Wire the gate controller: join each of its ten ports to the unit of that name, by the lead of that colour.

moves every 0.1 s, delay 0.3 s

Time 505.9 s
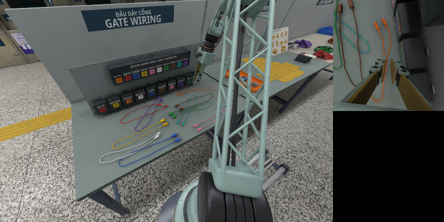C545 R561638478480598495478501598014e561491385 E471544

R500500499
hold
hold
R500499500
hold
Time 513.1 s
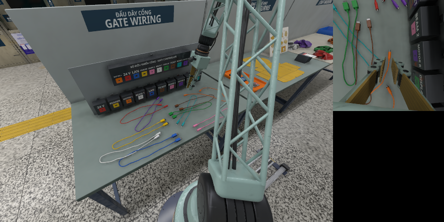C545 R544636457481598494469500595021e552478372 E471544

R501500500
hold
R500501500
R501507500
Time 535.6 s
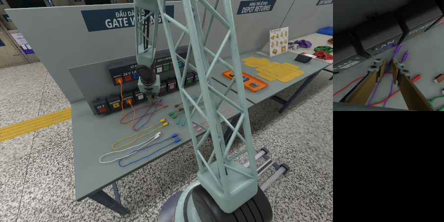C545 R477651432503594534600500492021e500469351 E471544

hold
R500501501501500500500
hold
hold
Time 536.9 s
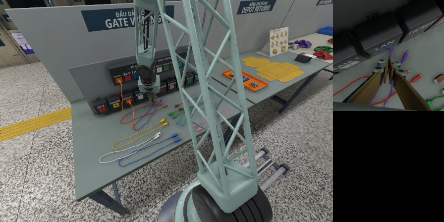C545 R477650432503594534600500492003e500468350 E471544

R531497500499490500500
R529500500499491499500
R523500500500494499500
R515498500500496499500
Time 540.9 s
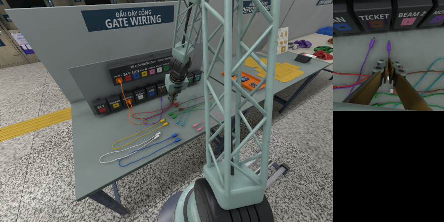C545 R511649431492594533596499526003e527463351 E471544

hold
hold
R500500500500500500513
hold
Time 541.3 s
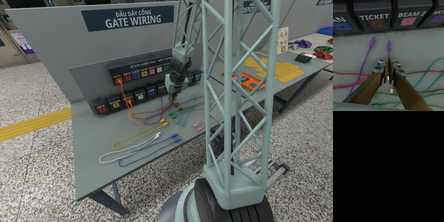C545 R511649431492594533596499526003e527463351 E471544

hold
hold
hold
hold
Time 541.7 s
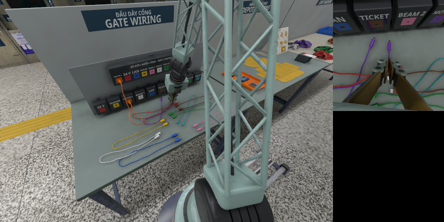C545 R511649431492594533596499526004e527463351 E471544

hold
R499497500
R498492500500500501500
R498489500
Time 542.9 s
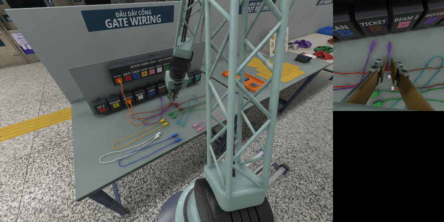C545 R511643431492594533598501520016e527461347 E471544

R502495500499505500500
R502495500500505500505
R503496500500508500500
R504496501499511500500
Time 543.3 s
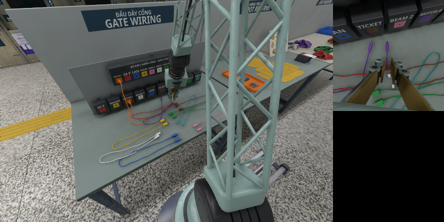C545 R512641431496595532599500513016e526460345 E471544

R505496502498514500500
R505496502498516500500
R506497503497520500500
R509497504497525500500
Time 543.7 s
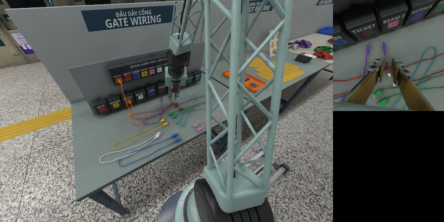C545 R514640431499595531600501500021e526459343 E471544

R509498504497527500500
R509499504497528501500
R508499504497527501500
R508499504497526501500
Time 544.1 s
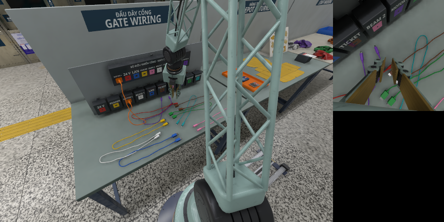C545 R517638432508596526594501467021e524459344 E471544

R507500503498523501500
R506500503499519501500
R504500502499514501500
R503500501499509501500
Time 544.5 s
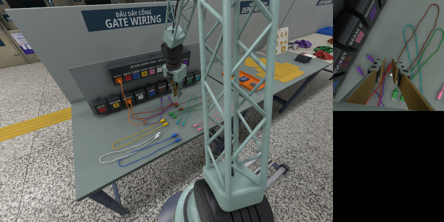C545 R520638434515598517573501432021e523462348 E471544

R502501501500504500500
R501500500
hold
R500499500500500500500
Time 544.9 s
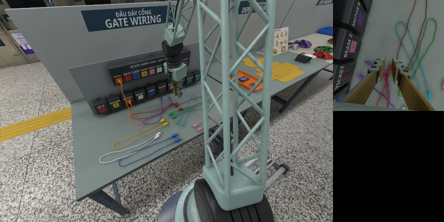C545 R522638435516598512559501419021e523463351 E471544

R500500500
R500501500
R501509498500497500500
R501519497500495499500
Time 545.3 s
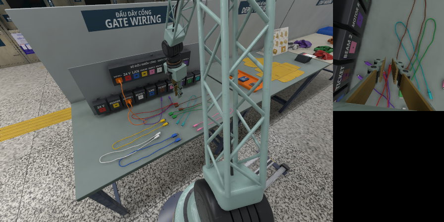C545 R522638435516598512559501419021e523463351 E471544

R500525496500495499500
R498526496500496500500
R499520497
R499514499
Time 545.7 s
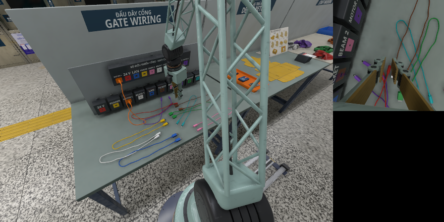C545 R522643434516598513563500422021e523465353 E471544

R499507500
R499504500
hold
R500500500500500500479
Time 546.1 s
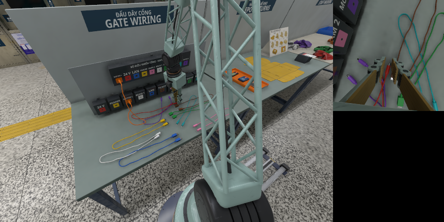C545 R522651433516598513565500424021e521469359 E471544

hold
hold
hold
hold
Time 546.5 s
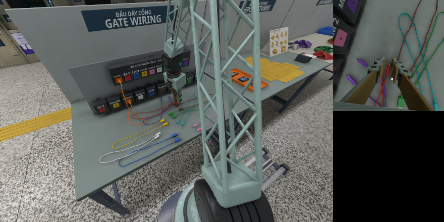C545 R522651433516598513565500424021e521469359 E471544

hold
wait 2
R502493502
R505487506
R512486514
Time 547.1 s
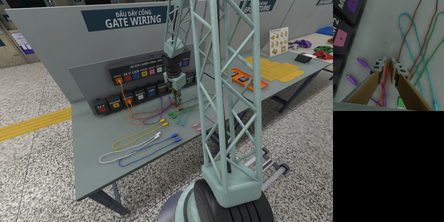C545 R522651433516598513565500424010e521469359 E471544

R519492523
R520500524
R517507520
R510511513
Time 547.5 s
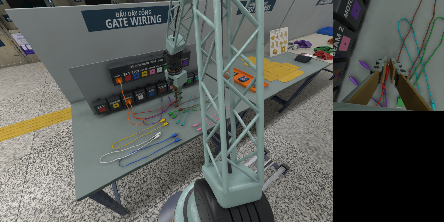C545 R524647436516598513565500424010e524468358 E471544

R505510507
R501507501
hold
hold
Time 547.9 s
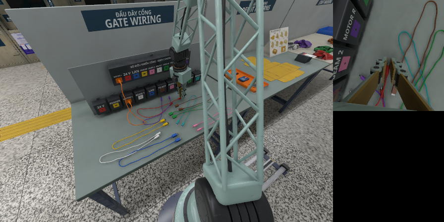C545 R531649444515598512564500424010e528472364 E471544

hold
R500500501500500500512
hold
hold
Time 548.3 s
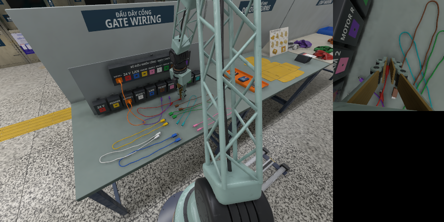C545 R532651444516598513565500424010e527472365 E471544

hold
R500499500
R499492499
R498483498
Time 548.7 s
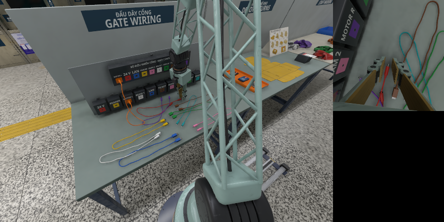C545 R532651445516598513565500424023e527472365 E471544

R497475497501504499500
R496472497502508498500
R494477496502511497500
R494485496501513496500
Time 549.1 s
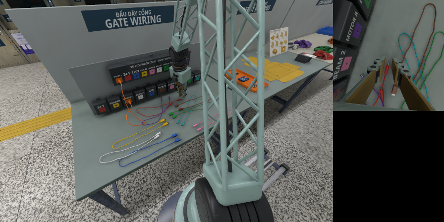C545 R531646444516598514564500423023e527470362 E471544

R494492497501513496500
R496495498501511497500
R497497498501507498500
R498499499500505498500
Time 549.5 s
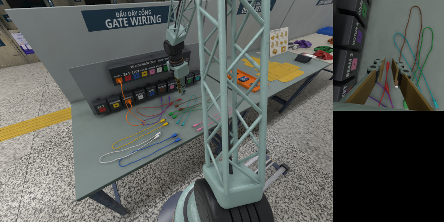C545 R529637443523597513550500413023e524466355 E471544

hold
hold
hold
hold
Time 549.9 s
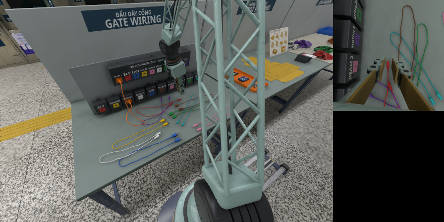C545 R527636442527596512540500409023e521466355 E471544

R499504499499497502500
R497508498498495505500
R497514497497493507500
R496518497497491507500
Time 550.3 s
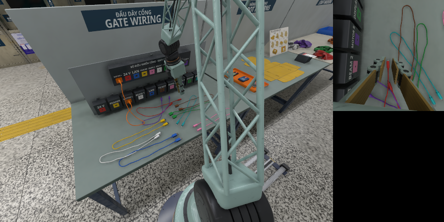C545 R527636442527596512541500409023e521467355 E471544

R496523497497492506500
R496524497498495504500
R497521498499498503500
R498514498
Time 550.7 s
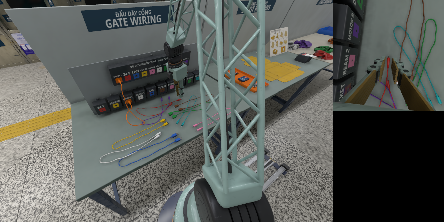C545 R526643441517598510551500414023e524468358 E471544

R500507499
R500503500
hold
R500500500500500500478
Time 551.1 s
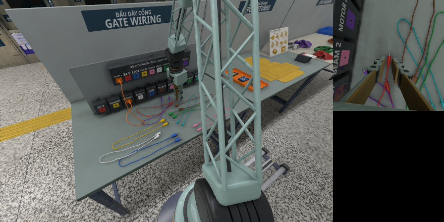C545 R524651440514599509554500416023e524472363 E471544

hold
hold
hold
hold
hold
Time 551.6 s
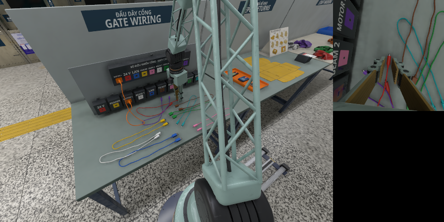C545 R525651440513599509554500416017e524472364 E471544

hold
hold
R499489500
R498476500
R494463496500497500500
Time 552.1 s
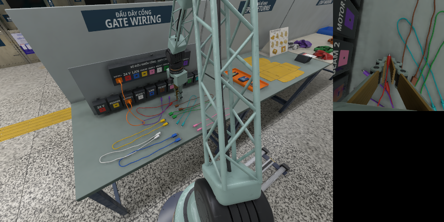C545 R525651440513599509554500416010e524472364 E471544

R487457493500494499500
R480453489500491499500
R475454488500489499500
R474455487500488499500
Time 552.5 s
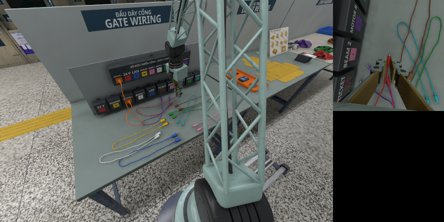C545 R523639439513599510556501417010e525467357 E471544

R473455486499488499500
R472455486499487500500
R471456486499487500500
R469459485500487500500
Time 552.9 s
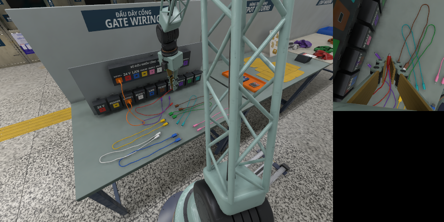C545 R512619434514598514569501428010e522457339 E471544

R465463483500487500500
R461469480500487500500
R457476478500486500500
R453484477500486500500
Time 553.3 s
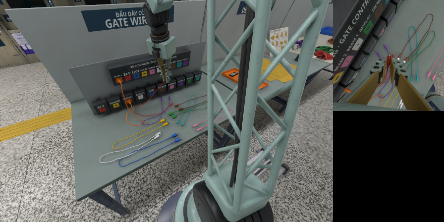C545 R499600427512598518582500443010e521450323 E471544

R451491476499487501500
R451496476499487501500
R451499476499487501500
R450499475500487502500
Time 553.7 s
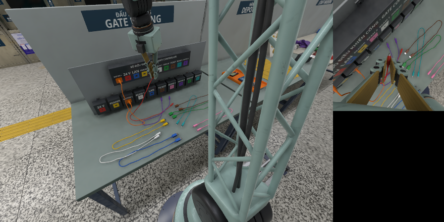C545 R480590418510597521592499461010e518447311 E471544

R450499475500487502500
R450499475500487502500
R450500475499487501500
R450500475499487501500
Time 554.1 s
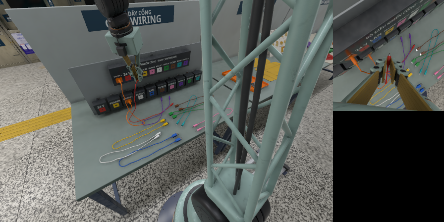C545 R459589407506597524598499478010e513446306 E471544

R450500475500487502500
R450500475500487502500
R450502475500487502500
R451509476500486502500
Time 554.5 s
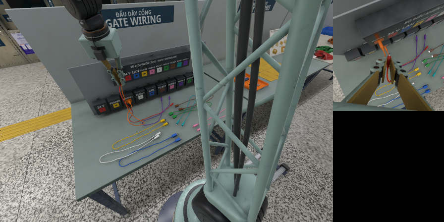C545 R437588396503597526600498497010e507446302 E471544

R454517477500484502500
R463530482500483503500
R474544488500483503500
R486552494500485503500
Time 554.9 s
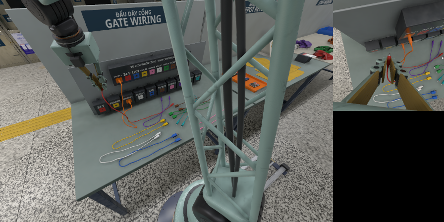C545 R416590386497596527598498517010e499448300 E471544

R494555498500487502500
R498555502500489502500
R498554505500491502500
R497549507500494501500
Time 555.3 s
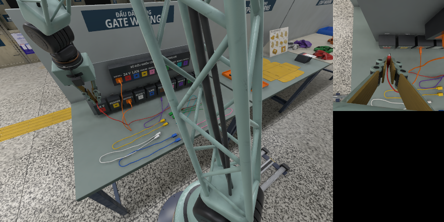C545 R407609382490596527592499539010e489452304 E471544

R495541509
R494528510
R495517510
R497508506
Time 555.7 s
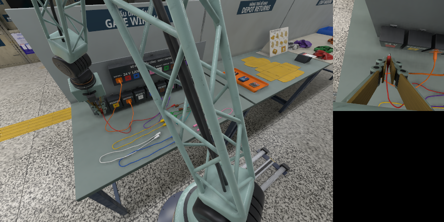C545 R405631384486596525587500550010e479459314 E471544

hold
hold
hold
R499500502
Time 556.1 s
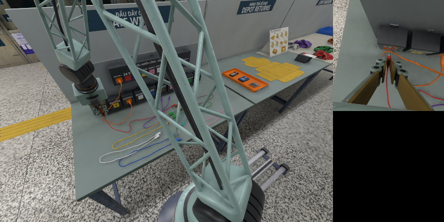C545 R403637387486596525587500549010e473464320 E471544

R497500505
R496500507
R497500507
R497499506
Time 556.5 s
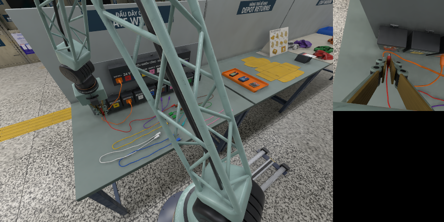C545 R403637388485596526587500549010e473464320 E471544

R497500505
R497500505501500500500
R497500506502500501500
R497500507
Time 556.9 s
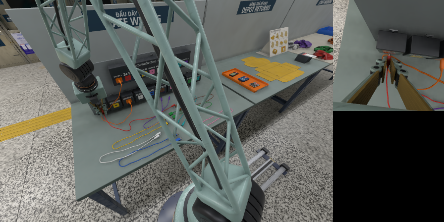C545 R402637390486596525587500549010e472465322 E471544

R496500508
R495500509
R496500509502500501500
hold
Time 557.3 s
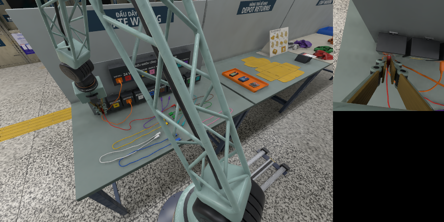C545 R401637392485595526587500550010e471465323 E471544

R496500508
hold
hold
R498500505
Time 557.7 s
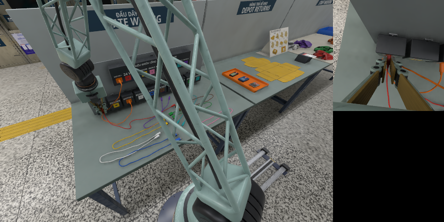C545 R401637393485595526587500550010e471466324 E471544

R500500502502500501510
R500500501
hold
hold
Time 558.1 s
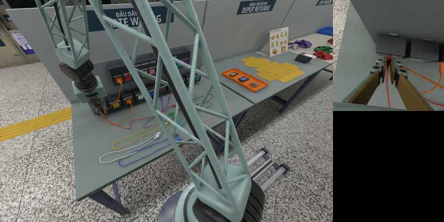C545 R401637393485595527587500550010e471465323 E471544

R501499499
R503491495
R506481490
R509470484
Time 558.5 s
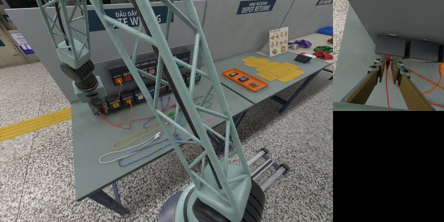C545 R401637393484595527587500550021e471465323 E471544

R511463481500501500500
R509455485500503499500
R505450492499504499500
R502449498499504499500
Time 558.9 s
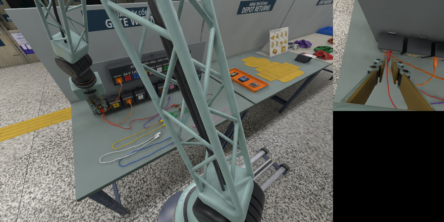C545 R404628388484595527587500550021e477460317 E471544

R504449502499504499500
R512453508499505499500
R523460515499506499500
R533471521499506500500
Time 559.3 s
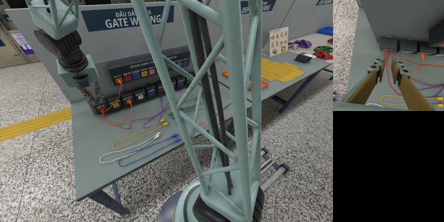C545 R406606385486595528589500545021e489452306 E471544

R540483526500506500500
R544492528500505499500
R544497527500505499500
R545500528501505499500
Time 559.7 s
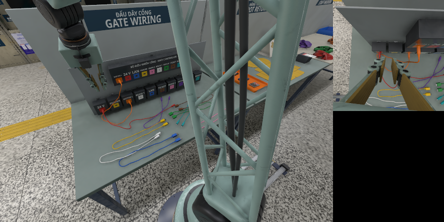C545 R417590391488595528593501537021e501448301 E471544

R546500528501505498500
R545501528501505498500
R544505528501506498500
R544510527501506498500
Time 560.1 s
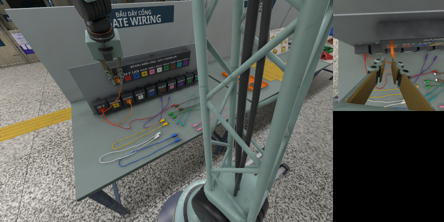C545 R437589403489595528595502531021e509446302 E471544

R543516527501505498500
R541523526501505498500
R539527524501505498500
R537531523501505498500
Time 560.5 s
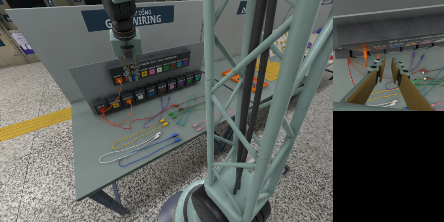C545 R456592415491595529597502524021e515446306 E471544

R536532522501505499500
R535534522501506499500
R536533522501506498500
R536534522501505498500
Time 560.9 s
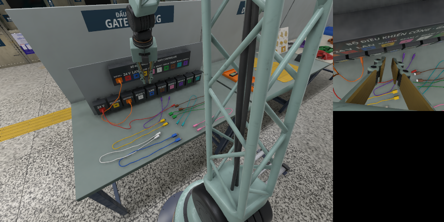C545 R473604425494596529598501518021e516448316 E471544

R535534522501504499500
R535533522501505499500
R535532521501505498500
R531529519501504498500
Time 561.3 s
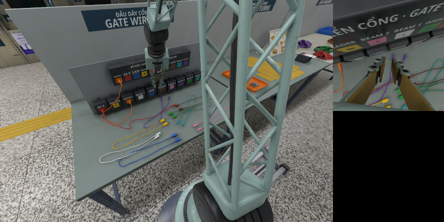C545 R488618435496596529599501510021e518453329 E471544

R526525516501504499500
R520519512
R514512509501502499500
R507506505
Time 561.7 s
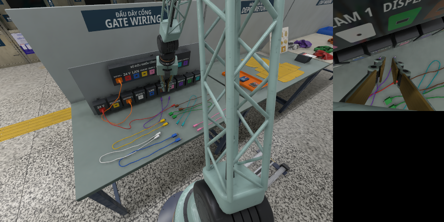C545 R502631443498596529600501504021e521459343 E471544

hold
hold
hold
R499509498500505500500
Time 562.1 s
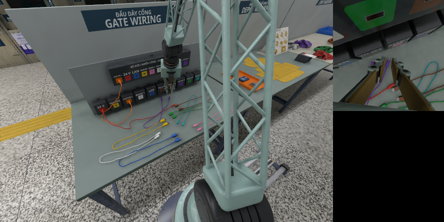C545 R507636446499596529600501502021e523462349 E471544

R499519495500509500500
R498528495500510499500
R499529495500510499500
R499525497500507500500
